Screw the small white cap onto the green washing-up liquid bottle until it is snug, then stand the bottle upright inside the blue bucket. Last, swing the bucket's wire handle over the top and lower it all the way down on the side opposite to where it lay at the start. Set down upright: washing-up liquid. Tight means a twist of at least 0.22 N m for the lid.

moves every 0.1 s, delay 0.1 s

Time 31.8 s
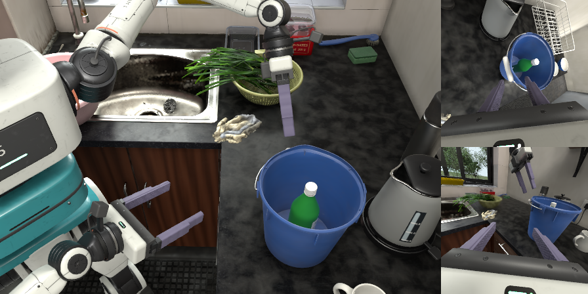C546 R479676378569526567569500428104e384656274 L540658414516583447487448415058e461596483

L501506497
L502512492
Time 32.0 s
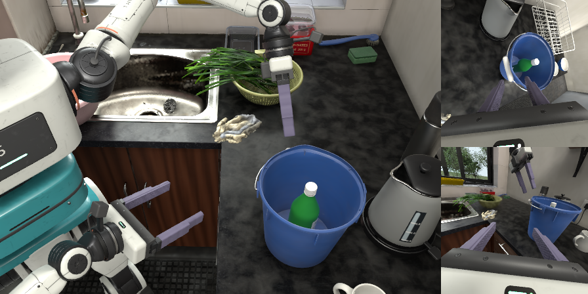C546 R479676378569526567569500428104e384656274 L540658414516583447487448415058e461596483

L503519488
L504524485
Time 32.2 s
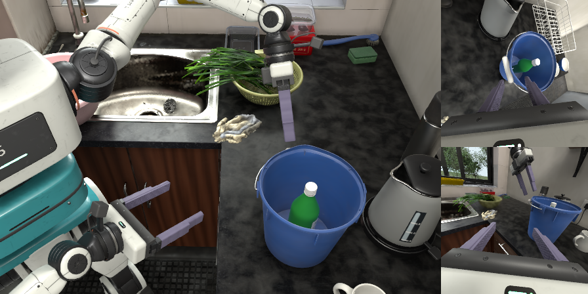C546 R479676378569526567569500428104e384656274 L540663411516583447487448415058e464597482

L504524485
L504519487
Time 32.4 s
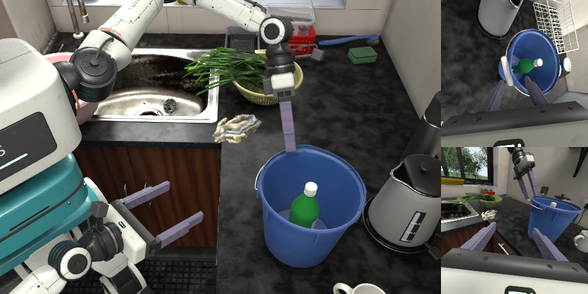C546 R479676378569526567569500428104e384656274 L541667408516583447487448415058e465598481

L503508490
L502497494
